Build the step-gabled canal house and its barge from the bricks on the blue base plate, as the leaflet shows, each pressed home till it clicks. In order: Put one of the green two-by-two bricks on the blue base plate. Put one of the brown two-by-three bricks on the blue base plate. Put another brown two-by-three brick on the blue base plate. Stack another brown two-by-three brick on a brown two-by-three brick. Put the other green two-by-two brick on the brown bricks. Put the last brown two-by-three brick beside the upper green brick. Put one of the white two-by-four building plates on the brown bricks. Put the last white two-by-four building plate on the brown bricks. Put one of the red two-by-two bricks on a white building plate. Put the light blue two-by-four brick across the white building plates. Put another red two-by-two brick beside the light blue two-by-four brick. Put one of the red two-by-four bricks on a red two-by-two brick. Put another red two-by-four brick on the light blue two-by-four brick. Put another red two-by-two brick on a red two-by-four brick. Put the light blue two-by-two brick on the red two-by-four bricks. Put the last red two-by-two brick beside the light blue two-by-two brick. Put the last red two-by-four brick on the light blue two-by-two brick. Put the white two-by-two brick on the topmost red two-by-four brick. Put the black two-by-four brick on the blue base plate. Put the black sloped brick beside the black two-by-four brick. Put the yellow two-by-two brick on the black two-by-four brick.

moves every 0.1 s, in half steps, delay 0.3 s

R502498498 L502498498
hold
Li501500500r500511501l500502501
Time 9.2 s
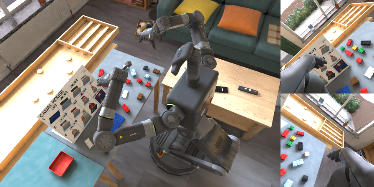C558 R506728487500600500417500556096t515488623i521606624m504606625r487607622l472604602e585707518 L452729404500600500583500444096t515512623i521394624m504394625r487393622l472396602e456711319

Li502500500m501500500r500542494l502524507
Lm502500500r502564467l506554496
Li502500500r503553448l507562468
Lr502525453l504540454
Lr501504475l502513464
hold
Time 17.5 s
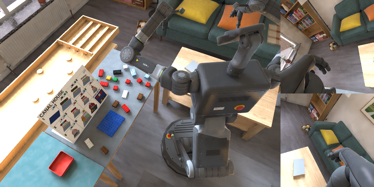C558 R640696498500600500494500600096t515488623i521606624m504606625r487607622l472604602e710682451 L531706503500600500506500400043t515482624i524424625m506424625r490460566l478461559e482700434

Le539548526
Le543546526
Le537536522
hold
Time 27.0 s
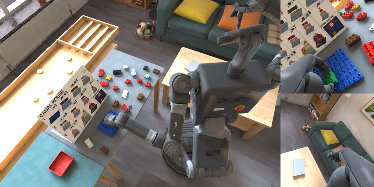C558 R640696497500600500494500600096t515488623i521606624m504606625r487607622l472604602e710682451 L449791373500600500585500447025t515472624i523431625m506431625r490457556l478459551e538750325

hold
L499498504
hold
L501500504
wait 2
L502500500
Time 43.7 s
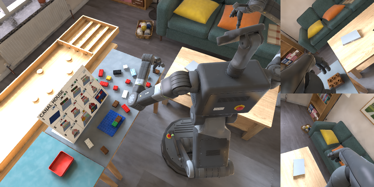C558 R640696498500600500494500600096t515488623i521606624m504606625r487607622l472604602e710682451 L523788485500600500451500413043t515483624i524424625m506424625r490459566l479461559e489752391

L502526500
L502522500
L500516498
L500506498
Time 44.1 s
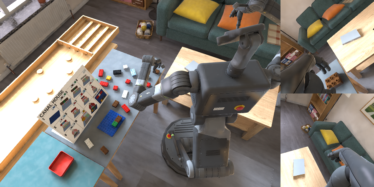C558 R640696498500600500494500600096t515488623i521606624m504606625r487607622l472604602e710682451 L523792486500600500451500413043t515483624i524424625m506424625r490459566l479461559e491753391

hold
hold
L502500500t500495500i500505500m500505500
L502502500t500489500i500511500m500511500
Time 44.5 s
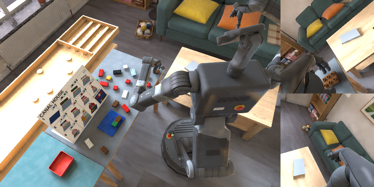C558 R640696498500600500494500600096t515488623i521606624m504606625r487607622l472604602e710682451 L523795486500600500451500413043t515483624i524424625m506424625r490459566l479461559e491754391

Lt500489500i500511500m500511500
Lt501498500i499501500m500501500
Lt502485496i499505498m500505497r500500499l500500499
L498496498t504469489i498513496m499513494r500500497l500500497
L494478489500498500500t504461482i498520493m499519491l501500497
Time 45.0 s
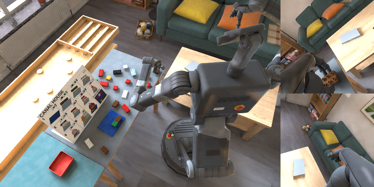C558 R640696498500600500494500600096t515488623i521606624m504606625r487607622l472604602e710682451 L523795486500600500451500413029t515476624i524432625m506432625r490459566l479461559e492754391

L483458475500494500500t504463483m499518492r500500497
L467450447500484500500t504462483i497522493m499520492r500500497l501499498
L449452420500476500500l500500498
L436462400500468500500r500500497l500500498e475462383
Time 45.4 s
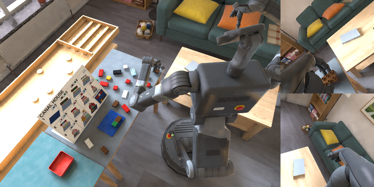C558 R640696498500600500494500600096t515488623i521606624m504606625r487607622l472604602e710682451 L522793484500600500452500412025t515472623i524432625m506432624r490459563l479461557e491754390

L431472391500464500500t504463483i498521493r500500497l500500498e495466370
L428480386500460500500t503465485i498520494m500518493l500499498e518474363
L428486386498458500500t503467486i498519494m500517493r500499497l500499498e538480366
L428490386498456500500t503468487i498518494l500499498e559486373
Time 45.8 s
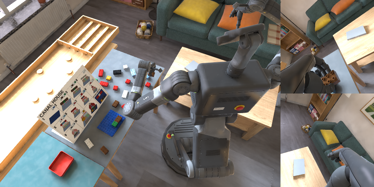C558 R640696498500600500494500600096t515488623i521606624m504606625r487607622l472604602e710682451 L511784468500600501469501405025t515472624i523432625m505433625r490459560l479460554e485747374

L426494386498454502500t503470488i498517494m499516493
L426496386498452502500t502471489m500515494r499499499l500499499
L426498386498452502500i498516495
L426500386498452500500i499516495r499498499e594492421
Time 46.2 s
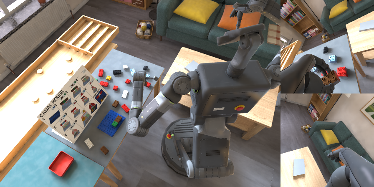C558 R640696498500600500494500600096t515488623i521606624m504606625r487607622l472604602e710682451 L498782447501600501495501400025t515473624i523432625m506432625r491459557l479459552e492742346

L425500388498452500500e607514447
L424502386498452500500e612530470
L428502386498452502500e594518477
L428504386498454502500e568500478
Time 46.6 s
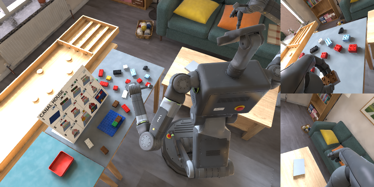C558 R640696497500600500494500600096t515488623i521606624m504606625r487607622l472604602e710682451 L481781421500600501532501405025t514473624i524433625m507432625r490457556l478458551e509739326

L426504386498454500500
L425504388500456500500
L427506388500460500500
L429508393498464502500
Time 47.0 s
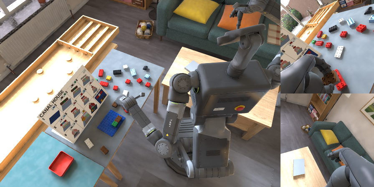C558 R640696497500600500494500600096t515488623i521606624m504606625r487607622l472604602e710682451 L466781398500600500561500421025t514473624i524433625m507432625r490457556l478458551e528742320

L435508402498468502500
L448510424498476500500
L463514446500484500500
L482516473500492502500
